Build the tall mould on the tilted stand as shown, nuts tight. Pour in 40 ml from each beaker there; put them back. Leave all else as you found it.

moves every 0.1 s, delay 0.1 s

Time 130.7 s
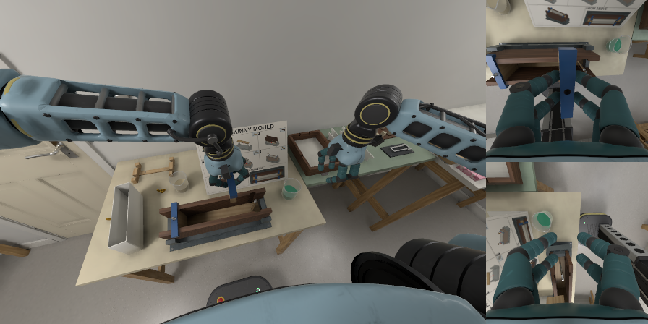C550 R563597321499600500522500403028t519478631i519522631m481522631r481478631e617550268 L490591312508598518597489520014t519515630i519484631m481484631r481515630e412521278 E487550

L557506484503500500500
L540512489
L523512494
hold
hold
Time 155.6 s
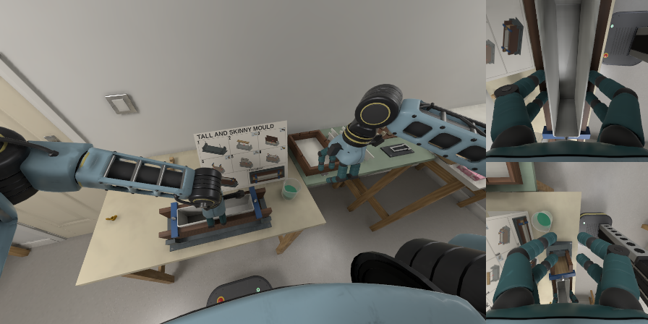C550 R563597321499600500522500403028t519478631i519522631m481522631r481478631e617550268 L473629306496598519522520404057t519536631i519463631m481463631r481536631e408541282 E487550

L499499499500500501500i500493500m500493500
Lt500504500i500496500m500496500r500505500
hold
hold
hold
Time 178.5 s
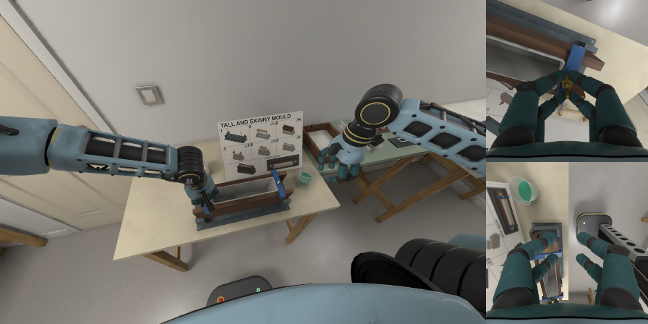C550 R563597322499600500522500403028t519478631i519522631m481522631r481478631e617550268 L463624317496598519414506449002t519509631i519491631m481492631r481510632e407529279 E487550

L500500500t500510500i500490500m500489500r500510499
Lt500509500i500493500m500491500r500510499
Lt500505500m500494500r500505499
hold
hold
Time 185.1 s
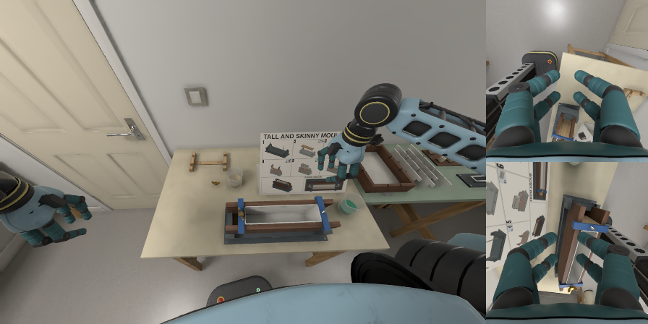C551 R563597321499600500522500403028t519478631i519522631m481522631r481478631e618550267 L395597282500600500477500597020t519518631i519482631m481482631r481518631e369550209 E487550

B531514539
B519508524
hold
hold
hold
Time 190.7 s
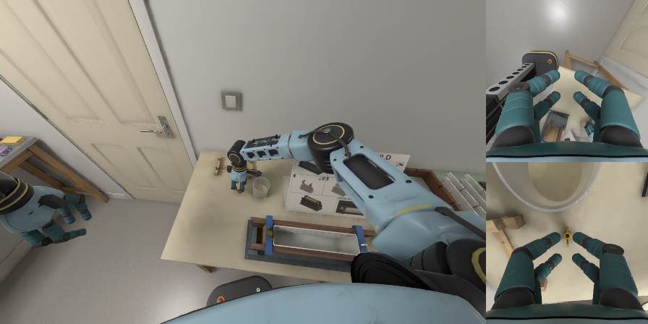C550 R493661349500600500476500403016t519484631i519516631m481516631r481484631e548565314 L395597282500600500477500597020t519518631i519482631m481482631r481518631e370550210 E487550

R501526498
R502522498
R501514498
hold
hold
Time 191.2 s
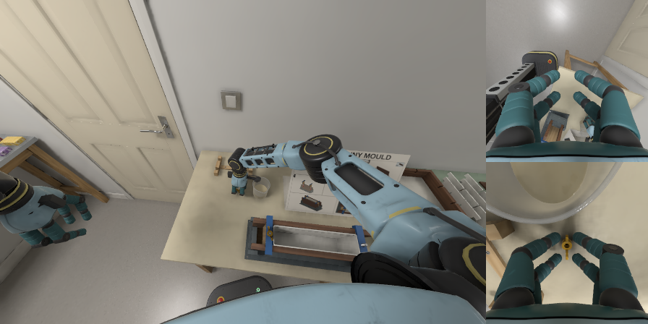C550 R493670349500600500476500403016t519484631i519516631m481516631r481484631e545572312 L395597282500600500477500597020t519518631i519482631m481482631r481518631e370550210 E487550

hold
hold
Rt500505500i500495500m500495500r500505500
hold
Rt500505500i500495500m500495500r500505500
Rt500505500i500494500m500495500r500506500
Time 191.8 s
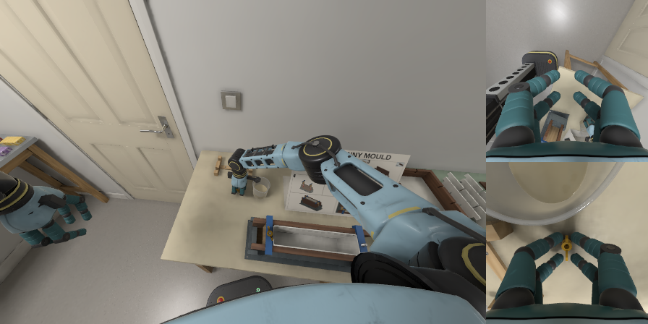C550 R493670349500600500477500403007t519488631i519512631m481512631r481488631e545572312 L395597282500600500477500597020t519518631i519482631m481482631r481518631e370550210 E487550

Rt500505500i500495500m500495500r500505500
R502500499t500505500i500494500m500495500r500506500
Rt500501500i500499500m500499500r500501500
Rt500504498i500494497m500495497r500506497
Rt500507496i500489494m500490494r500511494
Rt500509496i500486493m500487494r500514493
Rt500508496m500487494
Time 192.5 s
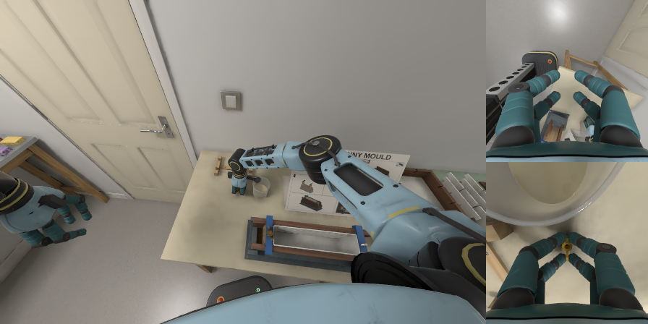C550 R493670349500600500477500403000t519492631i519508631m481508631r481492631e545572312 L395597282500600500477500597020t519518631i519482631m481482631r481518631e370550210 E487550

R501499499r500512494
hold
R501498499
R501492499
R501484499
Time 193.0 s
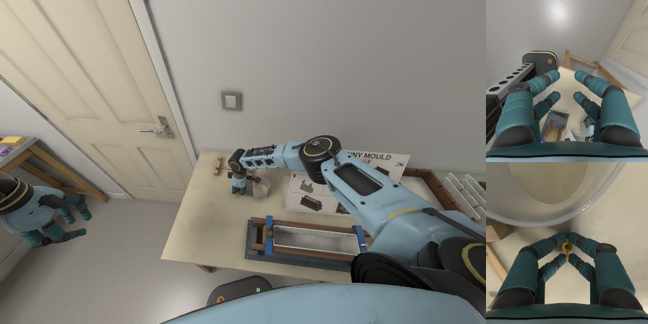C550 R493670349500600500477500403000t519493631i519508631m481508631r481493631e545572312 L395597282500600500477500597020t519518631i519482631m481482631r481518631e370550210 E487550

R501471500e509479507
R501458500e512471509
R501445499e517464509
R502436499e519460508
R502431499
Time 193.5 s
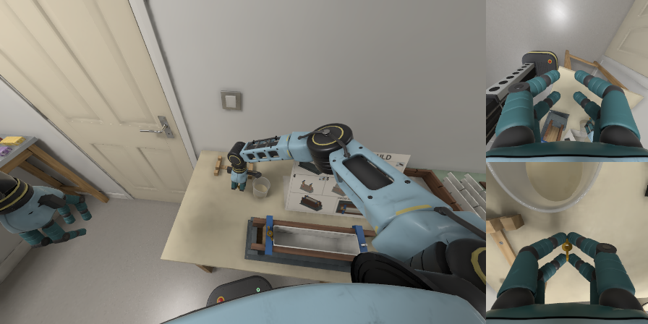C550 R493659349500600500477500403000t519493631i519508631m481508631r481493631e549564314 L395597282500600500477500597020t519518631i519482631m481482631r481518631e370550210 E487550

R502430499
R501438499
R501450499
R501467499
hold
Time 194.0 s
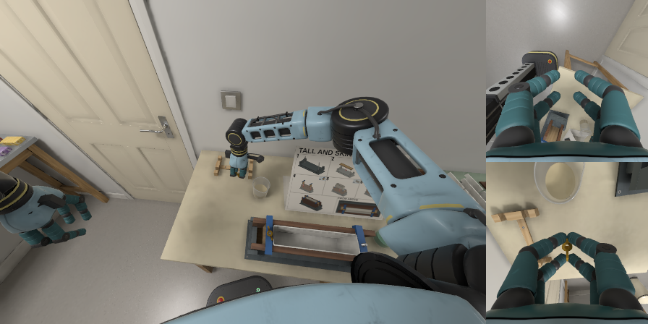C550 R493633349500600500476500403000t519493631i519508631m481508631r481493631e557549316 L395597282500600500477500597020t519518631i519482631m481482631r481518631e370550210 E487550

hold
hold
hold
hold
B498498497
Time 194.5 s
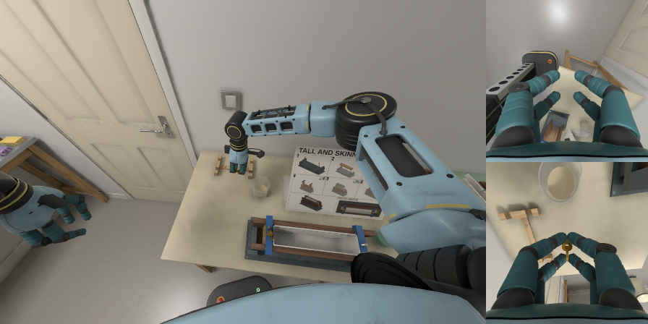C550 R493630349500600500477500403000t519493631i519508631m481508631r481493631e557548316 L395597282500600500477500597020t519518631i519482631m481482631r481518631e370550210 E487550

B491491488
B481481476
R506498497 B471471464
B463464454
B457459447
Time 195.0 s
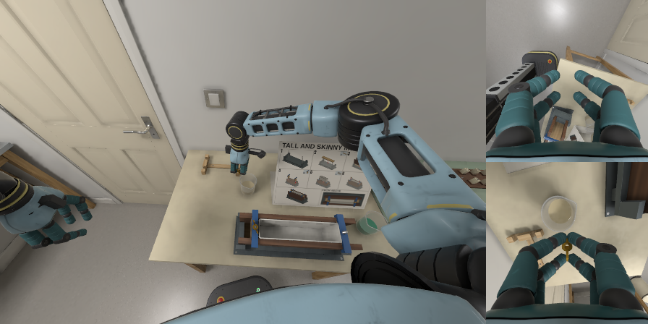C551 R495630348500600500476500403000t519493631i519508631m481508631r481493631e560548315 L397597281500600500477500597020t519518631i519482631m481482631r481518631e372550209 E487550

B454457444
B455457444
B458460447
B463465453
B470472463
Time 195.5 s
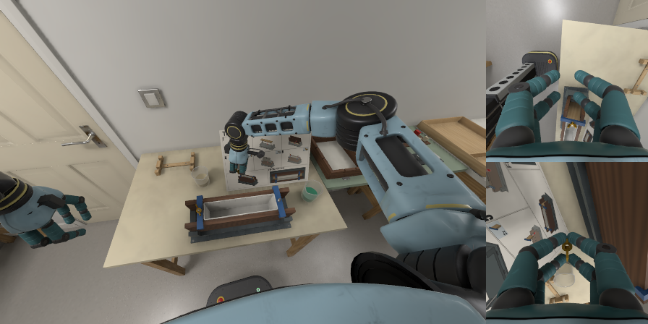C550 R492630349500600500477500403000t519493631i519508631m481508631r481493631e556548316 L395596282500600500477500597020t519518631i519482631m481482631r481518631e369550211 E487550

B480480475
B491490488
hold
hold
hold
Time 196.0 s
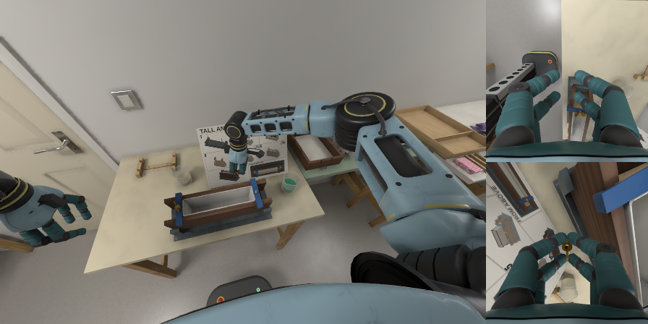C550 R493630349500600500477500403000t519493631i519508631m481508631r481493631e556548316 L395597283500600500477500597020t519518631i519482631m481482631r481518631e369550211 E487550

hold
hold
hold
hold
hold
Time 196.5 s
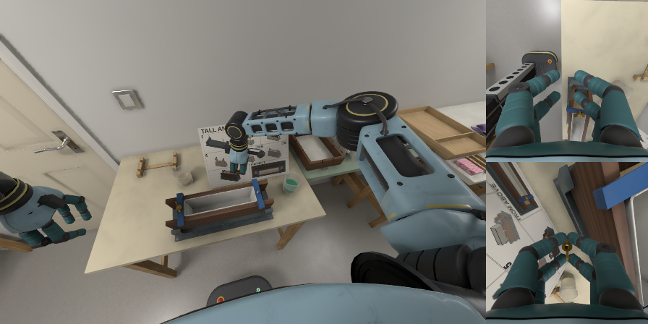C550 R493630349500600500477500403000t519493631i519508631m481508631r481493631e557548316 L395596282500600500477500597020t519518631i519482631m481482631r481518631e369550211 E487550

hold
hold
hold
Rt500507497i500486493
hold
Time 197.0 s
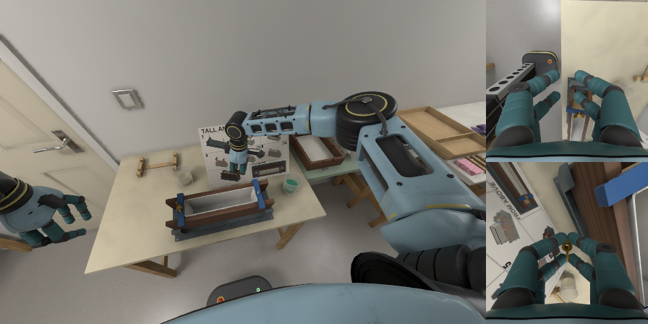C550 R493630349500600500477500403000t519493631i519508631m481508631r481493631e557548316 L395597282500600500477500597020t519518631i519482631m481482631r481518631e370550210 E487550

R501499499 Lt500496500i500503500m500504500r500497500
R501490499 L509502503501506501500t500495500i500505500m500506500r500495500
R501477499 L520506508502514502500t500495500m500505500
R503459498500497500500 L538511515503526503500t500498499i500503499m500504499r500497499
R505445495501493500500 L553516521504537505500t500495498i500508497m500508497r500492497
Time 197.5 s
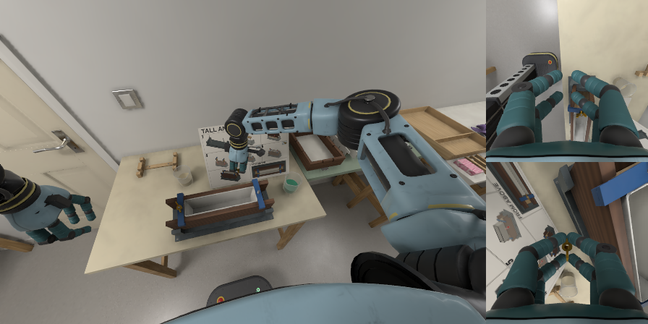C550 R493626349500600500477500403000t519492631i519507631m481508631r481493631e558547316 L398598284499600501484499599011t519513631i519486631m481487631r481514631e370549212 E487550

R511447483503477498500e518472495 L564519526505546506500t500499500i500501500m500501500r500499500
R519459470505458497500e528473492 L571522529506551506500t500500501
R526476458506442495500e535478490 L574523531506554505500m500497501e517470576
R530488451507432494500e540485488 L576523531506555505500e525474579
R532495448508428494500e541490486 L574522529506553505500e531481576
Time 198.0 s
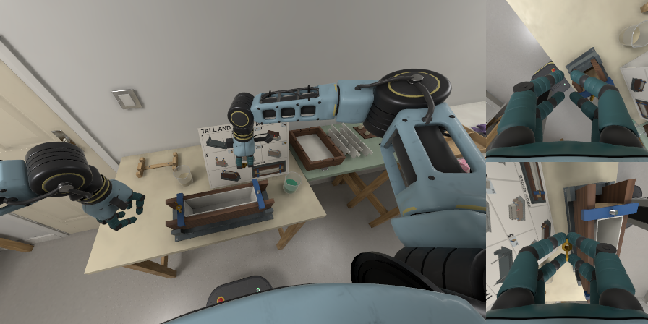C550 R499610339502600508529507405000t519492631i519507631m481508631r481493631e570536312 L425607296493599510551495586008t519512631i519488631m481488631r481512631e373536240 E487550

R532499447508427494500e542494484 L569522527506549504500e534489568
R530504451507430494500e539499484 L552523521505537503500
R527510456506436495500e535502484 L532526515504523501500
R519519469504453496500e523508490 L514521508
R510526483503472497500 L504514503
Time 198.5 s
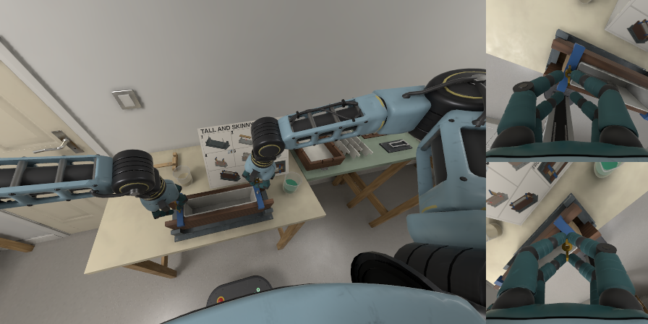C550 R510612322497598518592510463000t519492631i519507631m481508631r481493631e584535306 L443616304495598518584495554008t519512631i519488631m481488631r481512631e383534260 E487550

R503524493
R500516498
hold
hold
hold
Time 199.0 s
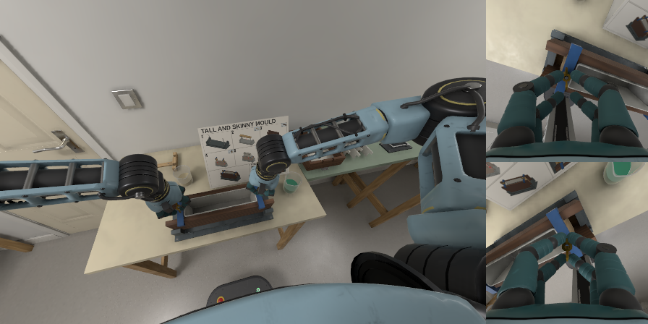C550 R511618320497598519596509473000t519492631i519507631m481508631r481493631e585538307 L443617305496598519585493553008t519512631i519488631m481488631r481512631e383535260 E487550

hold
hold
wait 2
R499500499
R499499499
R499499499
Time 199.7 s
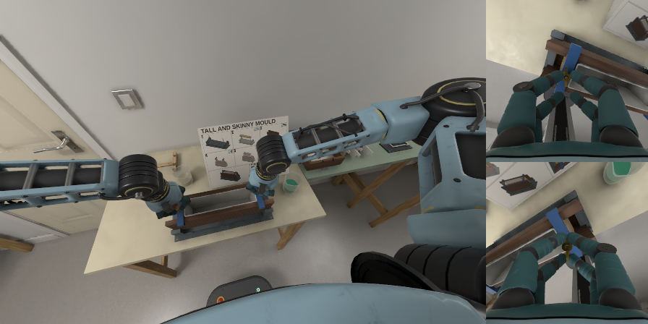C550 R511618320497598519596509473000t519492631i519507631m481508631r481493631e584538307 L443617305496598519585493553008t519512631i519488631m481488631r481512631e383535260 E487550

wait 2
R500501500500500501500
R500503500
R500504500
hold
R500503499
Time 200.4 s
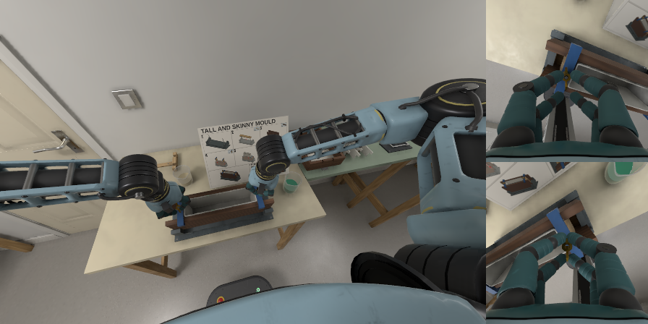C550 R510619321496598519596509473000t519492631i519507631m481508631r481493631e584538307 L443617305496598519585493553008t519512631i519488631m481488631r481512631e383535260 E487550

R500503499
R500503500
R500503500
R500503500
R500504500
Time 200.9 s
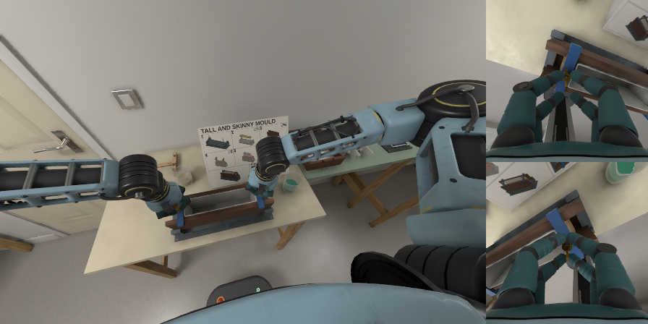C550 R510621321496598519596509473000t519492631i519507631m481508631r481493631e584539307 L443617305496598519585493553008t519512631i519488631m481488631r481512631e383535260 E487550

hold
hold
hold
hold
R500501499
R500502499
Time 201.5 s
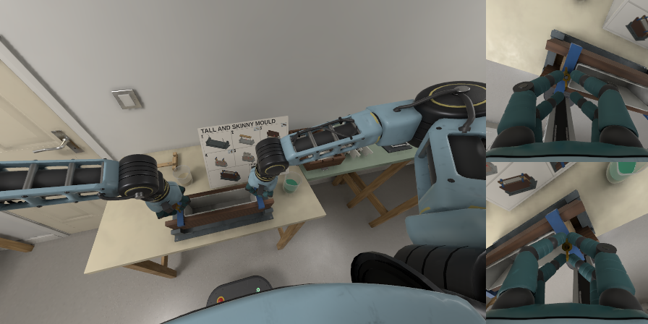C550 R510622321496598519596509473000t519492631i519507631m481508631r481493631e584540308 L443617305496598519585493553008t519512631i519488631m481488631r481512631e383535260 E487550

R500504499
R500504499
R500504499
R500503499
hold
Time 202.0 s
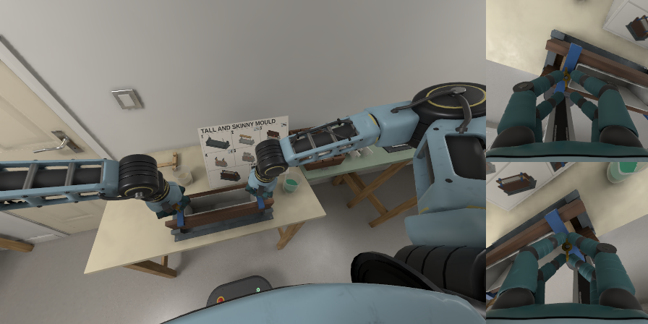C550 R510623321496598519596509473000t519492631i519508631m481508631r481493631e583540308 L443617305496598519585493553008t519512631i519488631m481488631r481512631e383535260 E487550

R500501499499504501500
R500501499498522504500
R500501499498543509500
R500501499497560512500e502506500
R500501499497568513500
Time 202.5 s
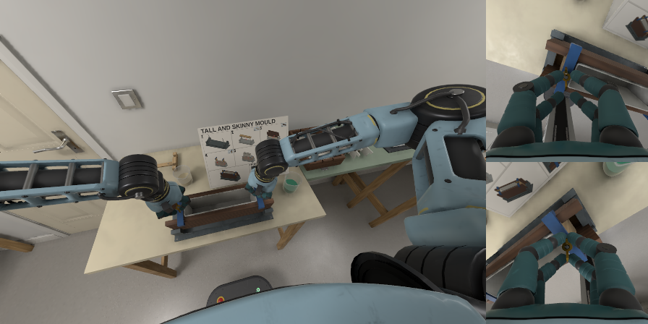C550 R510623321496598518590512457000t519492631i519507631m481508631r481493631e583541308 L443617305496598519585493553008t519512631i519488631m481488631r481512631e383535260 E487550

R500500499497571513500
R500500499497573514500
R500500499497573514500
R500500499497574514500
R500500499497573514500e503511499
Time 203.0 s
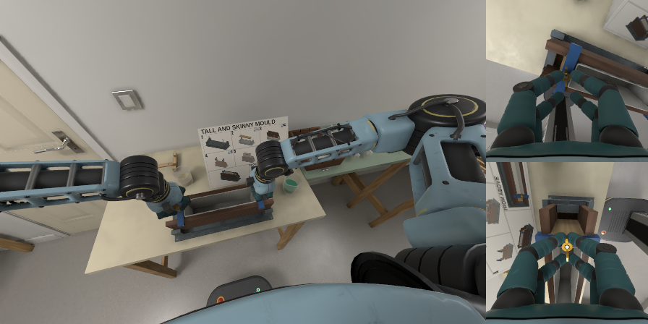C550 R510624321496598519507519402000t519492631i519507631m481508631r481493631e585546308 L443618305496598519585493553008t519512631i519488631m481488631r481512631e383535260 E487550

R500500499496573514500r500511495
R500500499497573514500e503509499
R500500499497573514500
R500500500497573514500
R500500500497573514500e502509499
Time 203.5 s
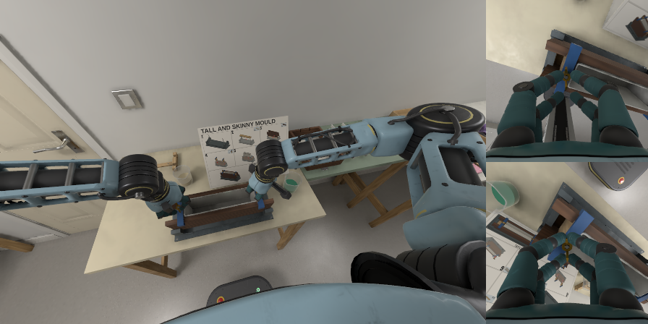C550 R510623321496598519426510433000t519492631i519507631m481508631r481493631e586549307 L443617305496598519585493553008t519512631i519488631m481488631r481512631e383535260 E487550

R500500500497573514500
R500500500497573514500
R500500500497573514500e502507499
R500500500497572514500
R500500500497572514500
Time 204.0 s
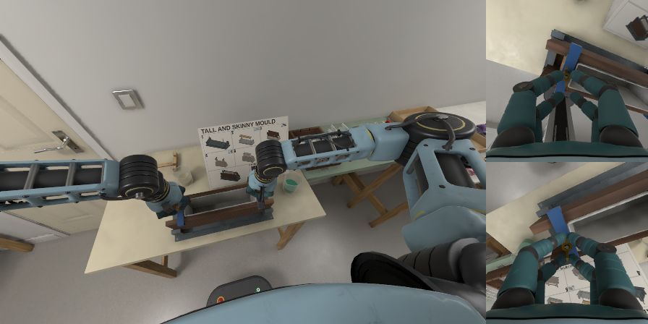C550 R510624321496598519406490533000t519492631i519507631m481508631r481493631e587553307 L443618305496598519585493553008t519512631i519488631m481488631r481512631e383535260 E487550

R500500500497573514500
R500500500497573514500
R501500499497573514500e501509498
R501500499497573514500
R501500499497573514500
